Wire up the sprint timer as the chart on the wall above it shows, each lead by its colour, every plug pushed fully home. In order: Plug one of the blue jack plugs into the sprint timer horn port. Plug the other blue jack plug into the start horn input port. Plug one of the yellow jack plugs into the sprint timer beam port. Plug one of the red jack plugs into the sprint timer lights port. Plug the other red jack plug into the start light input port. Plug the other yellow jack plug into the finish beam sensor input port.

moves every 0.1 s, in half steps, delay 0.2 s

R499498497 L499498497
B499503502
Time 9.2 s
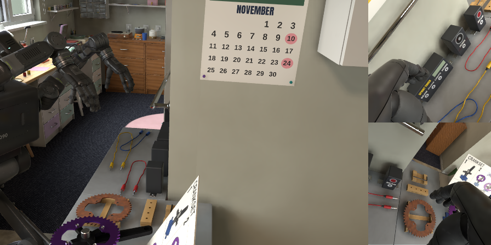C521 R417597549500600500589500455096t515488623i521606624m504606625r487607622l472604602e354570495 L429608640500600500411500545096t515512623i521394624m504394625r487393622l472396602e365592709

B496510508
B493520516
B489530525
B485538532
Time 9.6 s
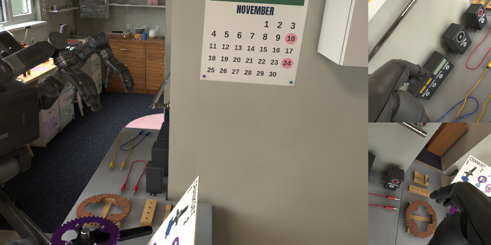C521 R418598552500600500590500456096t515488623i521606624m504606625r487607622l472604602e355570497 L429608643500600500410500544096t515512623i521394624m504394625r487393622l472396602e364592711

B482546538
B480551542
B477555547
B476557548
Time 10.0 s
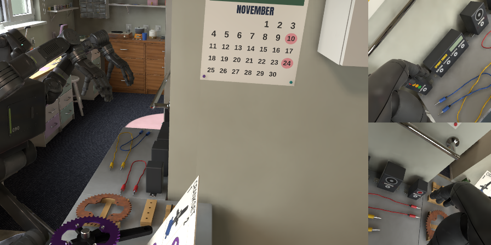C521 R422597581500600500594500465096t515488623i521606624m504606625r487607622l472604602e364570517 L425608673500600500406500535096t515512623i521394624m504394625r487393622l472396602e355592731

B477557548
B478555546
B479552544
B481547539
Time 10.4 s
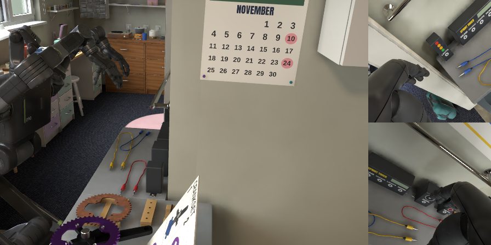C521 R423597628500600499598500480096t515488623i521606624m504606625r487607622l472604602e377570558 L411609719500600500402500520096t515512623i521394624m504394625r487393622l472396602e331592767

B484541534
B488532527
B492523519
B495513511
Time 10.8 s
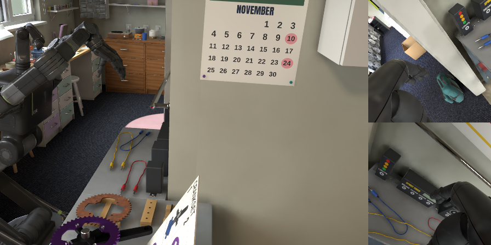C521 R420597655500600499599500489096t515488623i521606624m504606625r487607622l472604602e380570579 L399609744500600500401500511096t515512623i521394624m504394625r487393622l472396602e317591783

hold
hold
hold
hold
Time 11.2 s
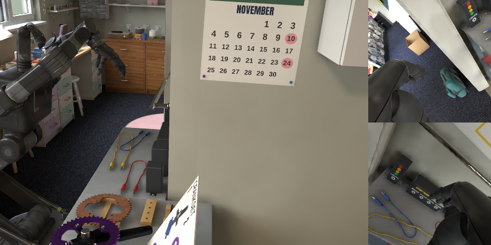C521 R419597662500600500600500492096t515488623i521606624m504606625r487607622l472604602e381570588 L396608751500600500400500508096t515512623i521394624m504394625r487393622l472396602e310591790

hold
hold
hold
hold
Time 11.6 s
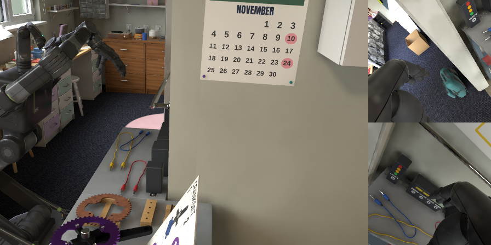C521 R419597662500600500600500492096t515488623i521606624m504606625r487607622l472604602e382570588 L396609751500600500400500508096t515512623i521394624m504394625r487393622l472396602e310592790

hold
hold
hold
Rm500499500
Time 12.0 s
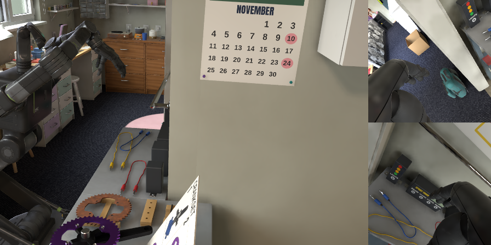C521 R419597662500600500600500492096t515488623i521606624m504606625r487607622l472604602e382570588 L396608751500600500400500508096t515512623i521394624m504394625r487393622l472396602e310592790

Ri498500500m500488501r500494501l500499500
Ri496500500m500457488r500467498l502482507
Ri495500500m502442464r502438474l505451500
Rm502455454r502444453l507437475
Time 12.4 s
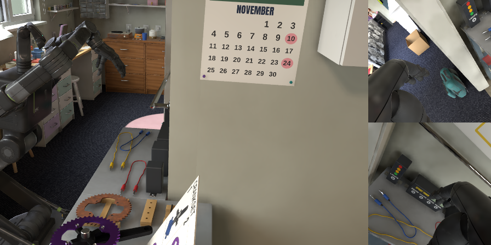C521 R419597662500600500600500492095t515488623i519606624m504590625r487596623l472600604e382570588 L396608751500600500400500508096t515512623i521394624m504394625r487393622l472396602e310592790

Ri498500500m502480465r503468451l505456455
Rl503483458
Rm500498493r500499491l500499479
Rm500499495r501500498l501500496
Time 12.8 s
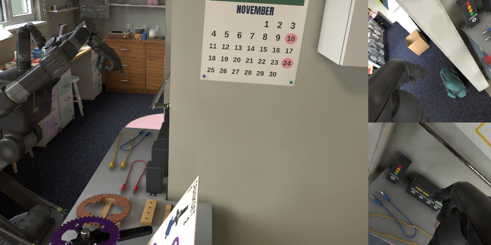C521 R419597662500600500600500492072t515488623i516605624m506544579r490539572l478538567e382570588 L396609751500600500400500508096t515512623i521394624m504394625r487393622l472396602e310592790

R503506499t500505501i500495501r500501496l501501498
R510520502503502499500t500510501i500490501r500501496e496496498
R519544506505502498500t500512501i500489501e500502496
R532570511509504499500t500511500i499487496l500500499e514520497
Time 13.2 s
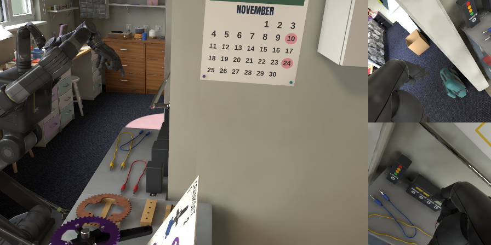C521 R420599663500600500600500492064t515493624i516600625m506543574r490540567l479539561e382570588 L396609751500600500400500508096t515512623i521394624m504394625r487393622l472396602e310592790

R541592515512506498500t500511494i499487488
R549604518513506499500t500512487i501486483
R551610519514506497500t500512484i501490487
R550610520514508497500t501509487i502490493e539574510
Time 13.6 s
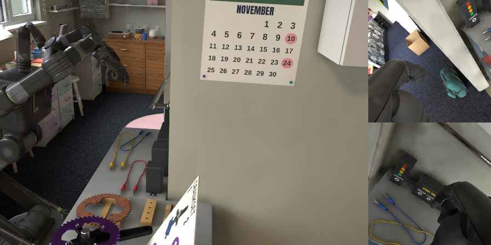C521 R428616666501600507599500488039t515509619i515581614m506543574r490540566l479539560e386577588 L396609751500600500400500508096t515512623i521394624m504394625r487393622l472396602e310592790

R548610520514508497500t501511493i501490498
R550610520514508497500t501512498i501488500
R551608519514506497500t501512499i500495500
R548608520514506497500i501495500
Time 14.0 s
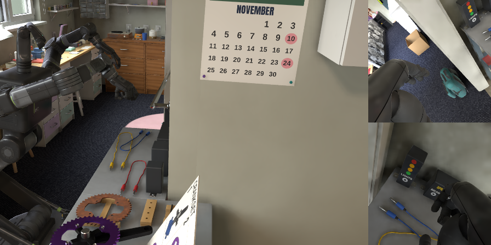C521 R438638671503599516599500483019t517522607i517568608m506543574r490540566l479539560e393592589 L396609751500600500400500508096t515512623i521394624m504394625r487393622l472396602e310592790

R545606516512506496500
R541606517512508496500t500499500i500499500
R532598511512508496500t500500498i501493497m500500499r500500498l500500499
R519584506512506496500t500499500i500499500m500501500r500501500l500499500
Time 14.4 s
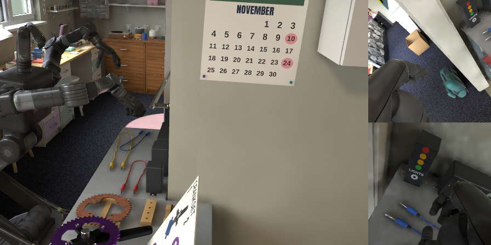C521 R446658675505597523598500480009t517530606i518564608m506543574r490540566l479539560e396602592 L396609751500600500400500508096t515512623i521394624m504394625r487393622l472396602e310592790

R508562501508504497500t500503499i500497499r500500499l500500499
R501538498505502498500t501509497i501493497m500500498r500501498l500500498
R498520499t500501501i500500501m500500501r500500501l501500500
Ri499503502
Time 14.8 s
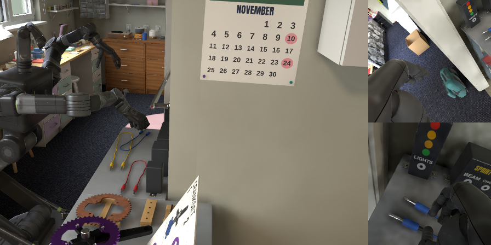C521 R450673677507595530597500476007t517530605i518562607m506544574r490540565l478539559e398614593 L396609751500600500400500508096t515512623i521394624m504394625r487393622l472396602e310592790

Rt500496502r500500502l500500502
R499498497
hold
hold
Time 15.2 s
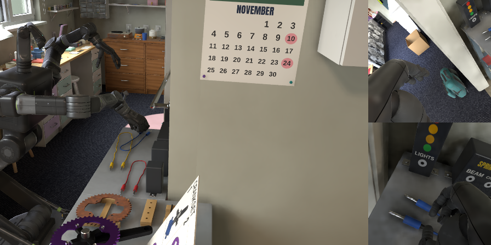C521 R450675677508595530597500476007t518531606i518563608m506544574r490541566l478539560e398615593 L396609751500600500400500508096t515512623i521394624m504394625r487393622l472396602e310592790

hold
hold
R497496497
hold
R499496497
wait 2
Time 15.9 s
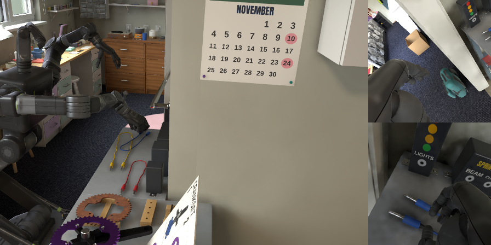C521 R450675676508595530597500476007t518531606i518563608m506544574r490541566l478539560e398615593 L396609751500600500400500508096t515512623i521394624m504394625r487393622l472396602e310592790

hold
R498498499501500498500
R499500502502500494500
R498502504506500491500
R500502506506500490500
R500502506506500490500
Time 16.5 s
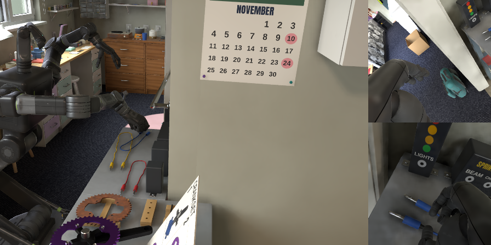C521 R450675677510595531597498476007t518531606i518563608m506544574r490541566l478539560e398616593 L396609751500600500400500508096t515512623i521394624m504394625r487393622l472396602e310592790

R501504507507500488500
R500504506507500488500
R500504506506500490500
R500504506505500493500
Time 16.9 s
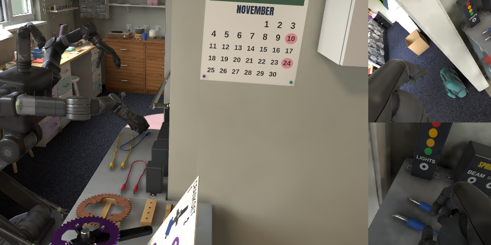C521 R451676679516592535597493476007t518531606i518563608m506544574r490541566l478539560e398618592 L396609751500600500400500508096t515512623i521394624m504394625r487393622l472396602e310592790

R500506506504500495500
R500508504502500496500
R500508504
R499508502
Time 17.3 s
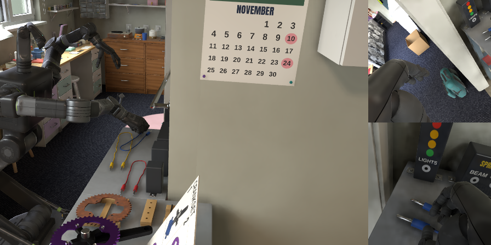C521 R451677680521590538596488476007t518531606i518563608m506544574r490541566l478539560e398620593 L396609751500600500400500508096t515512623i521394624m504394625r487393622l472396602e310592790

R499508502
R500510500
R498510499
R499510497
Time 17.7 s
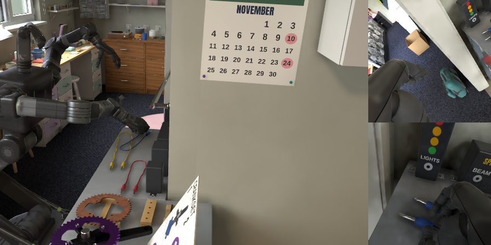C521 R451680681521590538596488475007t518531606i518563608m506544574r490541566l478539560e398622594 L396609751500600500400500508096t515512623i521394624m504394625r487393622l472396602e310592790

R499508497
R499498497
hold
hold
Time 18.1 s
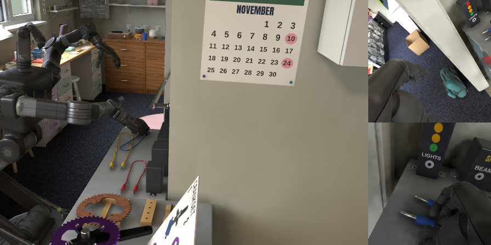C521 R451681681522590538596487476007t518531606i518562608m506544574r490541566l478539560e398622594 L396608751500600500400500508096t515512623i521394624m504394625r487393622l472396602e310592790

R501498498
hold
hold
Rt500502500i501497500
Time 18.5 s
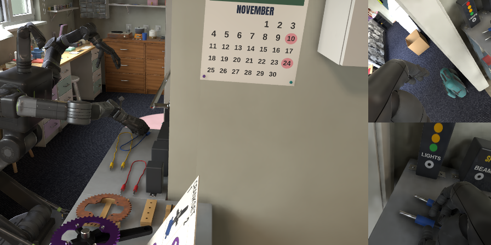C521 R451681681522590538596487475007t518531606i518563608m506544574r490541566l478539560e398622594 L396609751500600500400500508096t515512623i521394624m504394625r487393622l472396602e310592790

Rt500505500i501495500
Ri501495500
Ri500495500
Rt500498500i500499499
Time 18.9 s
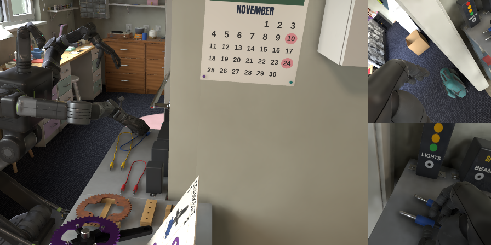C521 R451681681521590538596488475003t518534606i519560608m506544574r490541566l478539560e398622594 L396609751500600500400500508096t515512623i521394624m504394625r487393622l472396602e310592790

Rt501504497i501493496m500500498r500500498l501500498
Rt502512493i503487492m500500497r500500497l501500497
Rt502518490i503484490m500500497
R499496497m500500497r500500497l501500497
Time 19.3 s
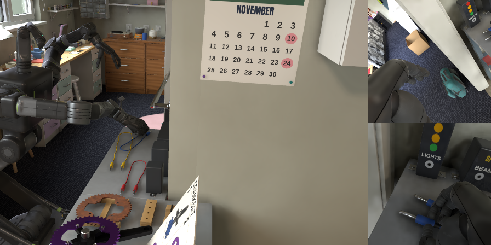C521 R451681681521590538596488475002t518533606i519558608m506544573r490541565l479539559e398622594 L396609751500600500400500508096t515512623i521394624m504394625r487393622l472396602e310592790

R499490497t502519488i501483489m500500497r500500497
R500482496m500500497l501500498
R500470485503508503500m500500497r500500497l500500498
R499462465507520505500m500500497l500500498
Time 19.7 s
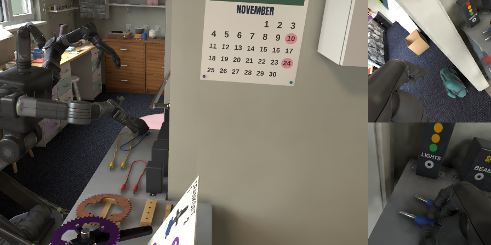C521 R451680681521590538596488475002t518534607i519557608m506544569r490540562l479539556e398621594 L396609751500600500400500508096t515512623i521394624m504394625r487393622l472396602e310592790

R500462435511536509500
R502468410514550512500m500500497r500501497l500501498
R503478391517560516500
R504488383517564516500
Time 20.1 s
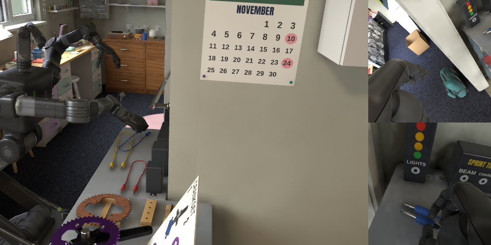C521 R452673673524589539591494459002t518534607i518557608m506544566r490540559l479539554e397619587 L396609751500600500400500508096t515512623i521394624m504394625r487393622l472396602e310592790

R506496379517566518500m500501498r499501499l500501499
R507498377518566518500
R507500377518566518500
R506500379519566516500r500501499l500501499
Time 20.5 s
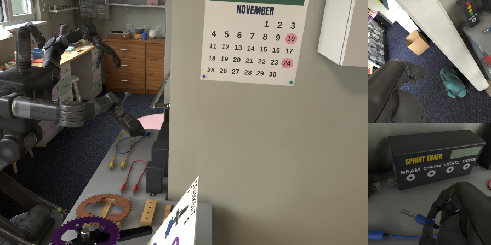C521 R453671650531587538565510424002t518534607i518557608m506544563r490541557l478541552e394619576 L396609751500600500400500508096t515512623i521394624m504394625r487393622l472396602e310592790

R511500388519566516500
R516502398517564516500
R526502426515556515500
R530504454513544512500
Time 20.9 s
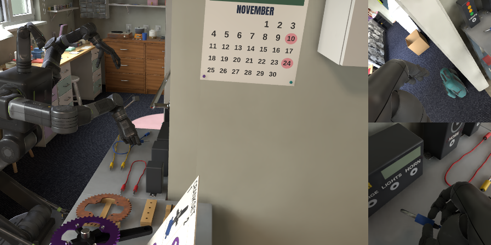C521 R455671629537586535529525407002t518534607i518557608m506545563r490542556l478542551e391621568 L396608751500600500400500508096t515512623i521394624m504394625r487393622l472396602e310592790

R527504481508528507500
R518502492503514503500
R510498497
R502498496
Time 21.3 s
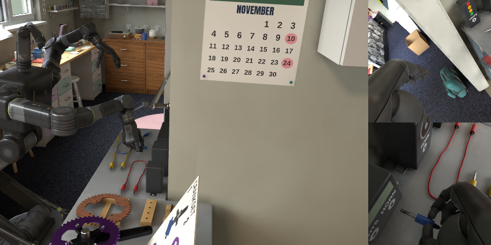C521 R461672618540587530495534406002t518534607i518557608m506545563r490542556l478542551e392622570 L396609751500600500400500508096t515512623i521394624m504394625r487393622l472396602e310592790

hold
hold
hold
R501498498
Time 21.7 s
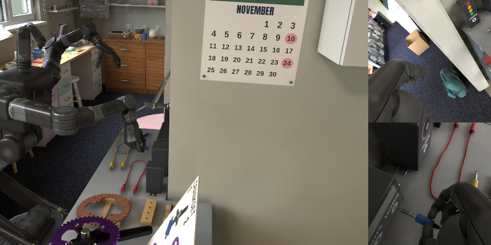C521 R462672618540587529494535406002t518534607i518557608m506545563r490542556l478542551e392622570 L396609751500600500400500508096t515512623i521394624m504394625r487393622l472396602e310592790

R503498497499498502500
R504498495501496503500
R506498496501494503500t502520487i504483490r500501500
R509498495501494503500
R510498497
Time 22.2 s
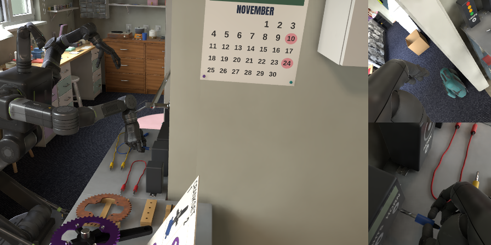C521 R463672618539587530496535406002t518534607i518557608m506545563r490542556l478542551e392622570 L396609751500600500400500508096t515512623i521394624m504394625r487393622l472396602e310592790

R510498497
R509498499
R510498497
R514498497
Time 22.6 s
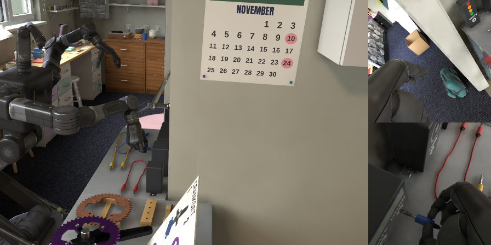C521 R464672617537588531497535406002t518534607i518557609m506545563r490543556l478542551e392622571 L396609751500600500400500508096t515512623i521394624m504394625r487393622l472396602e310592790

R517500496
R501500498500500500500
hold
hold
